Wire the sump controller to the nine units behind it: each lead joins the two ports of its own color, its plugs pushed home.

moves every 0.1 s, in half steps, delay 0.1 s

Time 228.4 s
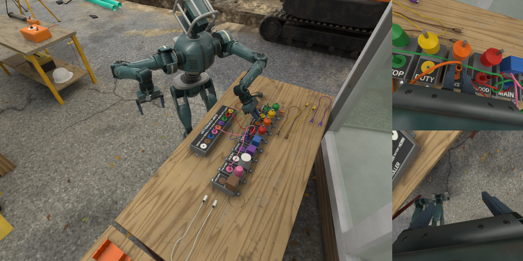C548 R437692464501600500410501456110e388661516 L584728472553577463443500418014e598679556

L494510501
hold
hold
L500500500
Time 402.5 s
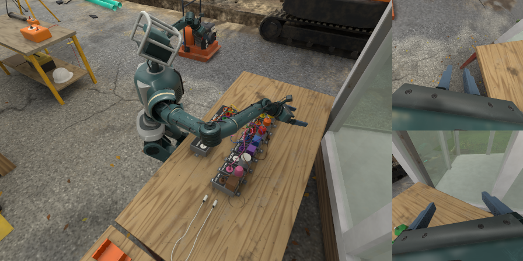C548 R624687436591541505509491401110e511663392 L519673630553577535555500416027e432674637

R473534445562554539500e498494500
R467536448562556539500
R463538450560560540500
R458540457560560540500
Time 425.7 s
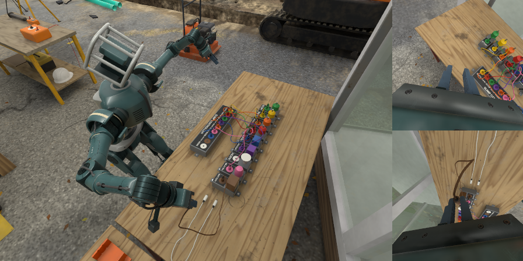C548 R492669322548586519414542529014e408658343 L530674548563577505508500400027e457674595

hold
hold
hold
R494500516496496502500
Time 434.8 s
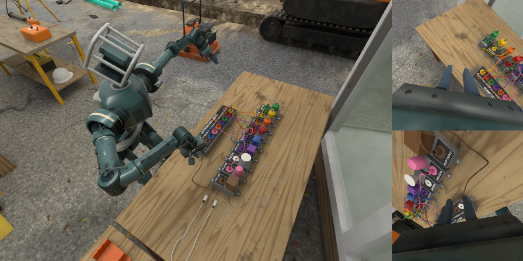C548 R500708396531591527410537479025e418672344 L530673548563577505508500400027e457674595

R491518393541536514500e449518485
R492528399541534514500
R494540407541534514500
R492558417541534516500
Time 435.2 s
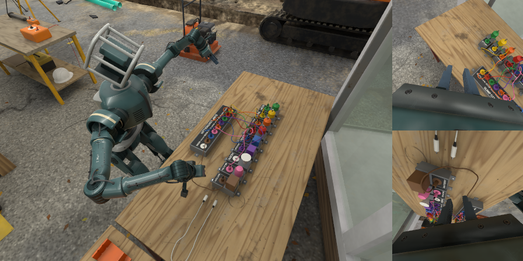C548 R498712373532583546405528515025e406677340 L530674548563577505508500400027e457675595

R494574425541534514500
R495576435537532514500
R496570445529528511500
R496554459521520508500
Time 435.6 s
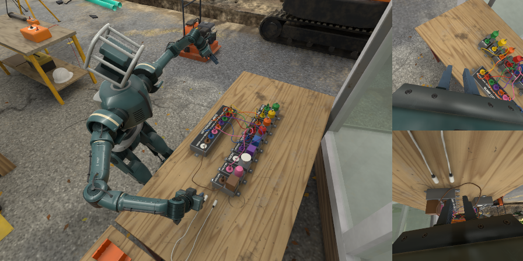C548 R497726356537570561411509544025e403684340 L530673548563577505508500400027e457675595

R497536474512510505500
R499518486504504502500
hold
hold
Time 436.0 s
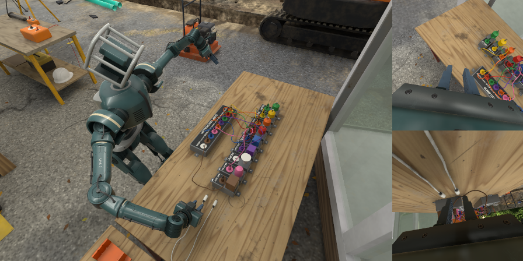C548 R496735349540565565415500553025e405689340 L530673548563577505508500400027e457675595

R500500500500500500500
hold
hold
R510510517
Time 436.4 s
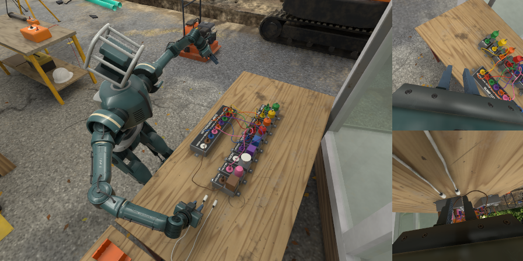C548 R496735349540565565415500553025e405689340 L530673548563577505508500400027e457675595

R523522534
R531534547500498498500
R533542552e529516509
R526538539e525510509
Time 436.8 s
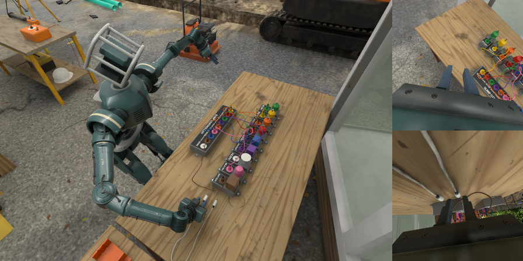C548 R501740357540564565415500552025e407691341 L530673548563577505508500400027e457675595

R514526522500500500500
R503514508
hold
hold
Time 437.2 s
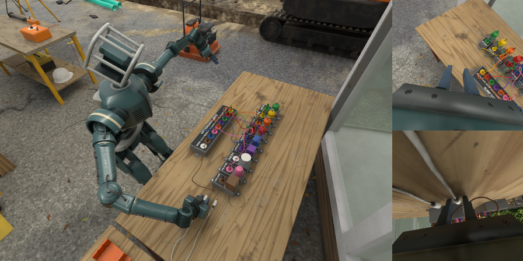C548 R504745361540564565415500552025e411693343 L530674548563577505508500400027e457674595

hold
R500500498500500500475
hold
hold
hold
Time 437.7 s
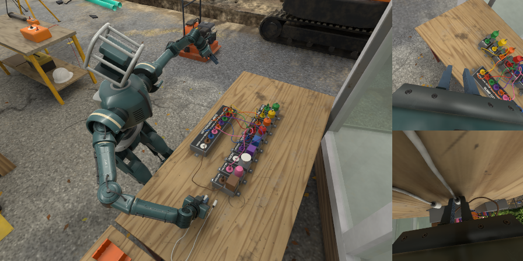C548 R504745361540564565415500552014e411693343 L530674548563577505508500400027e457674595

hold
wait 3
R500484500498498500500
R502464502494494499500
R502434502482490496500
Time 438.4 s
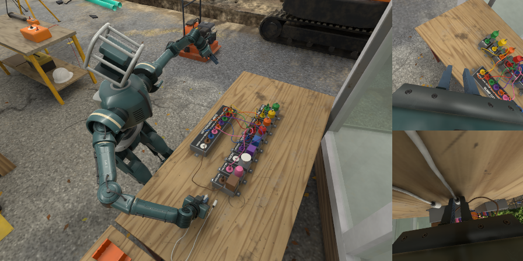C548 R504744361540565565414501552013e411692343 L530673548563577505508500400027e457674595

R500410504472484495500
R500392504462478494500
R501384506454474493500
R501382506449476491500e506434501 Le500500498
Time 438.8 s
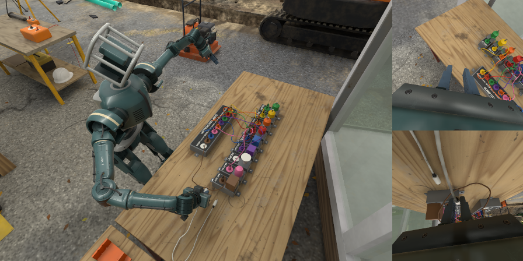C548 R504726362535575556409513540013e410683341 L530673548563577505508500400027e457674595

R501382510447478489500e508432505
R500386518449478487500
R501390530449478487500
R502394542449478485500
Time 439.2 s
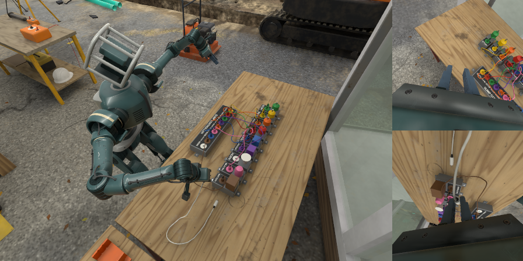C548 R504701365535589529406532515013e412670342 L530674548563577505508500400027e457675595

R503398553450478483500
R502406561451478483500
R501422566451478485500e525442527
R502458575455476489500
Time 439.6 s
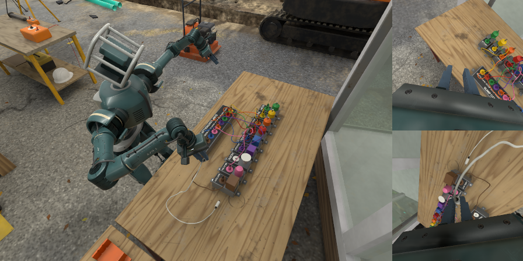C548 R504679375544590501411544485013e417658346 L530673548563577505508500400027e457674595

R504498583456472495500
R503542591460470502500
R502572597463470506500
R502586599467470509500e568494547
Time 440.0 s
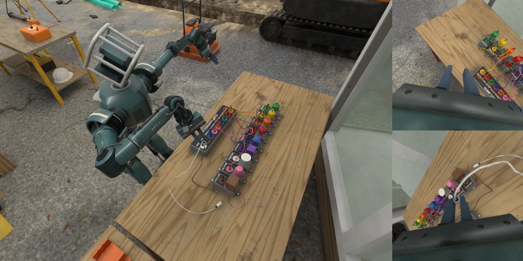C548 R504677393550585481419537454013e425651353 L530674548563577505508500400027e457674595

R504590601469468509500e571498554
R501590603473468505500e572506560
R502592599476470504500e572514566
R501596587478476504500e569522569
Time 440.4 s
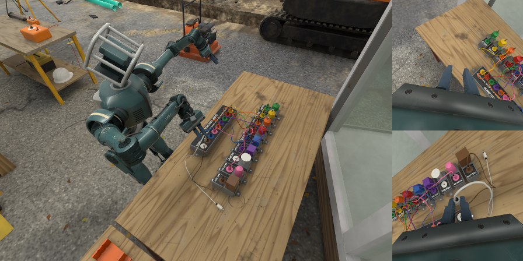C548 R505696415551581472431519430013e441651365 L530673548563577505508500400027e457674595

R499600572479480504500e563532569
R497598550484484502500e549536555
R495588530486490503500
R495562514490496503500
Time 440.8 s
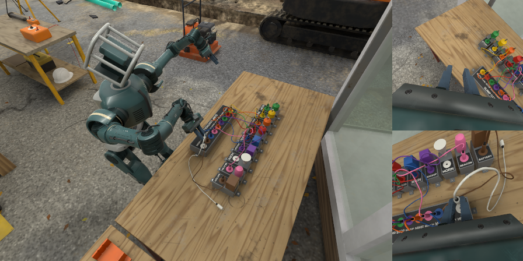C548 R505715430553578468442506419013e454657379 L530674548563577505508500400027e457674595

R496538504494498501500
R498518500
hold
hold
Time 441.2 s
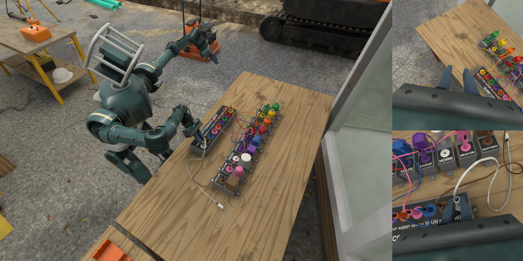C548 R504727432554577464445500417013e458662383 L530673548563577505508500400027e457674595

hold
hold
hold
R502498498
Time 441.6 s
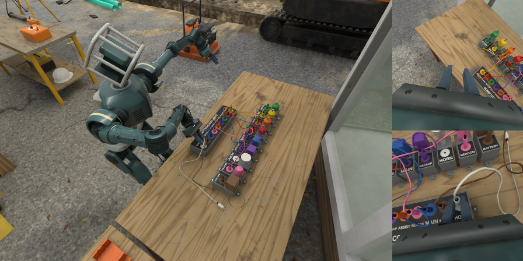C548 R504727432553577465445500417013e458662383 L530673548563577505508500400027e457674595

hold
hold
hold
R498502502
R498504504
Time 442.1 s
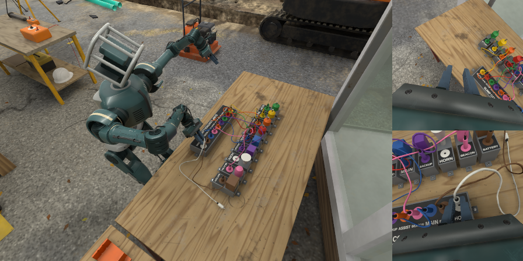C548 R504727432554577465445500417013e458661383 L530673548563577505508500400027e457674595

R498506504
R498506504
hold
hold
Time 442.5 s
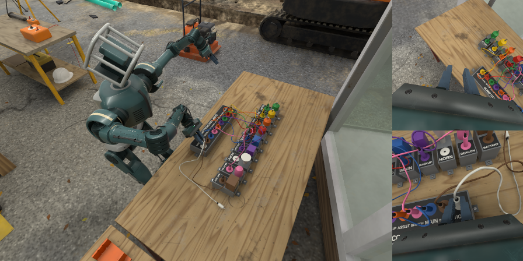C548 R504728433553577464445500417013e458662383 L530673548563577505508500400027e457674595

hold
R498504500
R498508500
R498512500
R500514502
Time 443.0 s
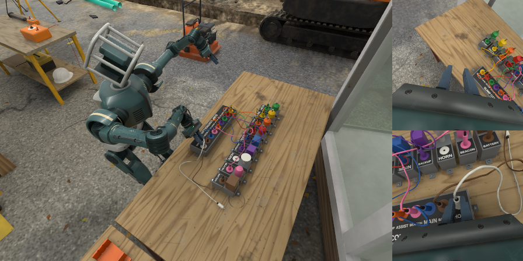C548 R503729433554577465445500417013e458663383 L530673548563577505508500400027e457674595

R500516500
R500518500
R500522498
R500526498
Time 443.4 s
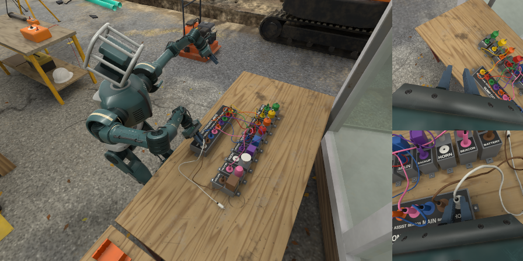C548 R503731433554576464445500417013e459664384 L530673548563577505508500400027e457674595

R500528498
R500528500
R500530498
hold
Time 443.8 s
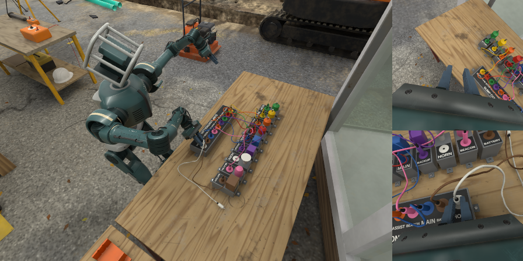C548 R503732433555575463444501417013e459665384 L529673548564577505508500400027e457674595

hold
R500522498
R500514498
R500506498
R500502498
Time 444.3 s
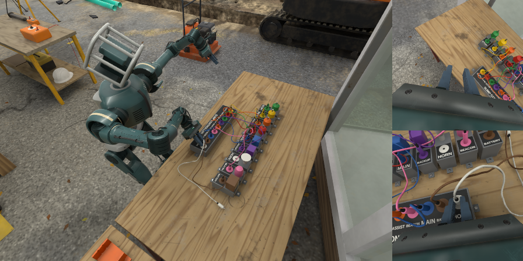C548 R503732433555575464445500417013e459665384 L530674548563577505508500400027e457674595

R500500500
hold
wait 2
R500498500
hold
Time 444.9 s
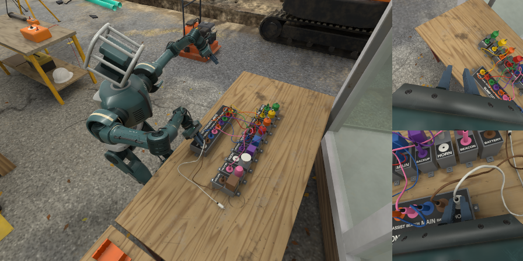C548 R504732433554577464445500417013e459665384 L530673548563577505508500400027e457674595

hold
R500498500500500500512
hold
hold
hold
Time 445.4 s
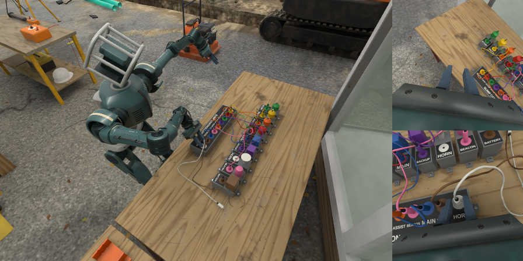C548 R504732433554577464445500417025e459665384 L530673548563577505508500400027e457674595

R498496500500498500500
R494486501498496502500
R491470505496488502500
R489458509492478503500
R489452509487468505500e483456490
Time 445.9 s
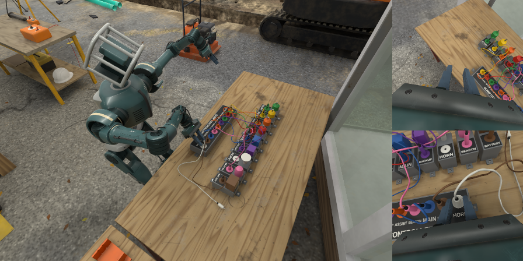C548 R503729433554577465447499415025e458663383 L530673548563577505508500400027e457674595

R491448507481458504500e477450486
R491446505478452504500e474454481
R492446503476450502500e470456477
R494450499474452501500
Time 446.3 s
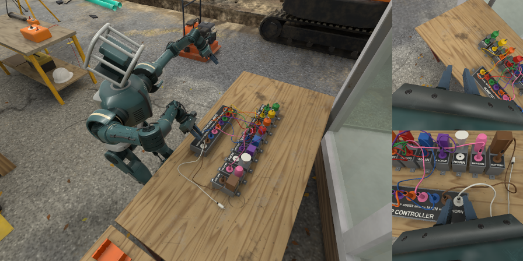C548 R500717435562574473476485404025e453653380 L530673548563577505508500400027e457674595

R499456492472454503500
R502466478469456505500
R504478460465460508500
R508488446461462510500
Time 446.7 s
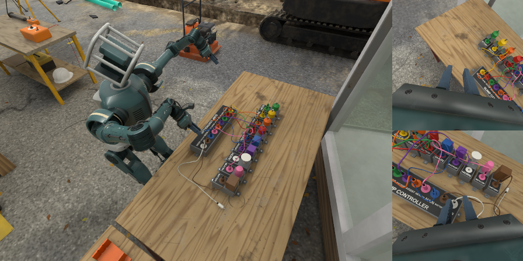C548 R500707433568571481511465407025e446646374 L530674548563577505508500400027e457674595

R508494439459464512500
R511498433458466514500e459484470
R511500431458466514500e459486472
R511504431458466516500e463492472
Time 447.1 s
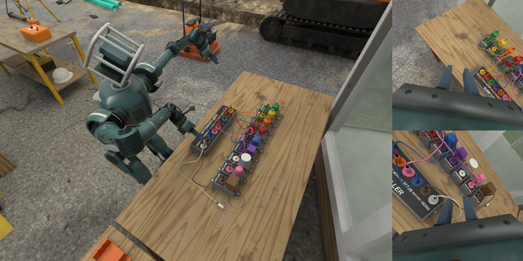C548 R502706420567571479538442428025e437642367 L530674548563577505508500400027e457674595

R509506431458466518500e466496474
R511508431460466518500e468496477
R511510431460464518500e470498479
R511510431460464518500e472498481
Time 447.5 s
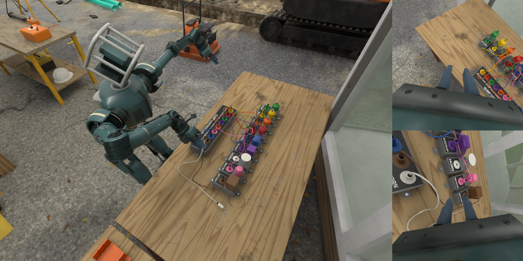C548 R504707405565572474561431460025e430641361 L530673548563577505508500400027e457674595

R511510429462466520500e474512475
R511508429462466520500e475526469
R511510431462464520500e477538467
R511510433462462520500e477532471
